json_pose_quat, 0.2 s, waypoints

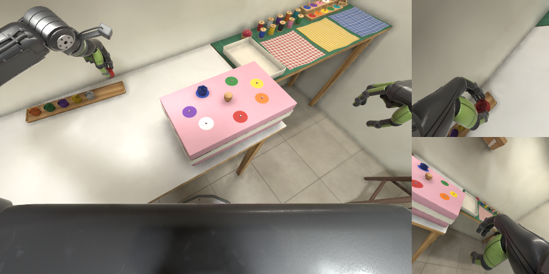R 342 -419 219, 26 1 -96, 93 25 26, 43, tips 15 18 124, 24 76 125, 6 76 125, -10 40 66, -21 39 59. L 569 345 164, 1 0 -100, -98 -22 -1, 26, tips 15 -26 124, 24 -66 125, 5 -68 125, -10 -43 56, -22 -41 51. Base. Head 0 62. Camera 85 0 566, 47 0 -88, 0 -100 0
{"right": {"position": [0.342, -0.419, 0.219], "rotation": [0.102, 0.604, 0.786, 0.086], "gripper": 0.043, "thumb": [0.015, 0.018, 0.124], "index": [0.024, 0.076, 0.125], "middle": [0.006, 0.076, 0.125], "ring": [-0.010, 0.040, 0.066], "little": [-0.021, 0.039, 0.059]}, "left": {"position": [0.569, 0.345, 0.164], "rotation": [0.002, -0.781, 0.624, -0.005], "gripper": 0.026, "thumb": [0.015, -0.026, 0.124], "index": [0.024, -0.066, 0.125], "middle": [0.005, -0.068, 0.125], "ring": [-0.010, -0.043, 0.056], "little": [-0.022, -0.041, 0.051]}, "base": [0.000, 0.000, 0.000], "head": [-0.002, 1.080]}

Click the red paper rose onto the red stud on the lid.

{"right": {"position": [0.342, -0.418, 0.219], "rotation": [0.102, 0.604, 0.785, 0.086], "little": [-0.021, 0.040, 0.059]}, "left": {"position": [0.556, 0.310, 0.179], "rotation": [0.002, -0.759, 0.651, -0.005], "gripper": 0.012, "thumb": [0.017, -0.049, 0.117], "index": [0.022, -0.055, 0.122], "middle": [0.005, -0.056, 0.120], "ring": [-0.010, -0.044, 0.055], "little": [-0.021, -0.041, 0.052]}}
